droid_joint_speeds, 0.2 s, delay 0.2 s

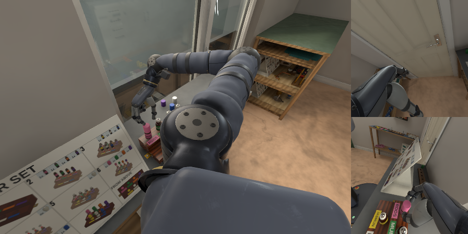R joints 90 111 -102 103 130 -74 -58, 276 -472 162, -26 24 -93, 70 72 -1, 33, tips 15 22 124, 24 71 126, 6 71 125, -10 40 66, -21 39 59. L joints 104 67 -53 113 88 -108 43, 440 320 475, 0 0 -100, -100 0 0, 96, tips 15 12 123, 21 -106 124, 4 -106 125, -13 -107 122, -28 -104 102. Torso joints 710. Base. Head -77 46. Camera 68 -79 622, 16 -68 -72, -97 -22 0

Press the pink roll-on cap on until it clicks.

[-0.02, 0.40, 0.07, 0.48, -0.40, 0.49, 0.06, 0.65, 0.000, 0.000, 0.000, 0.000, 0.000, 0.000, 0.000, 0.000, 0.000, 0.000, 0.000, 0.000, 0.000, 0.000, 0.000, 0.00, 0.00, 0.00, 0.00, 0.00, 0.00, 0.00, 0.00, 0.000, 0.000, 0.000, 0.000, 0.000, 0.000, 0.000, 0.000, 0.000, 0.000, 0.000, 0.000, 0.000, 0.000, 0.000, 0.000, 0.000, 0.000, 0.00, 0.00, 0.00]
